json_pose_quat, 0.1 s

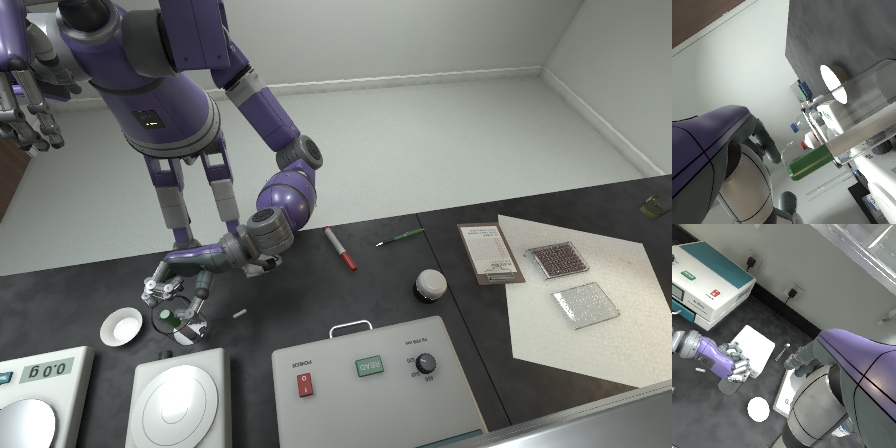R 355 26 384, 0 0 -100, 100 0 0, 96, tips 15 -12 123, 21 106 124, 4 106 125, -13 107 122. L 570 79 148, 84 -53 -10, 54 84 2, 20, tips 17 -22 107, 17 -72 108, 7 -43 72, -10 -40 64. Camera 780 295 654, -54 17 -82, 22 97 5
{"right": {"position": [0.355, 0.026, 0.384], "rotation": [0.001, 0.707, 0.707, 0.000], "gripper": 0.096, "thumb": [0.015, -0.012, 0.123], "index": [0.021, 0.106, 0.124], "middle": [0.004, 0.106, 0.125], "ring": [-0.013, 0.107, 0.122]}, "left": {"position": [0.570, 0.079, 0.148], "rotation": [0.648, 0.214, 0.709, -0.180], "gripper": 0.020, "thumb": [0.017, -0.022, 0.107], "index": [0.017, -0.072, 0.108], "middle": [0.007, -0.043, 0.072], "ring": [-0.010, -0.040, 0.064]}}

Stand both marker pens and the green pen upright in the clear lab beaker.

{"left": {"position": [0.563, 0.101, 0.170], "rotation": [0.599, 0.180, 0.763, -0.164], "index": [0.017, -0.071, 0.108], "middle": [0.007, -0.044, 0.074], "ring": [-0.010, -0.040, 0.065]}}
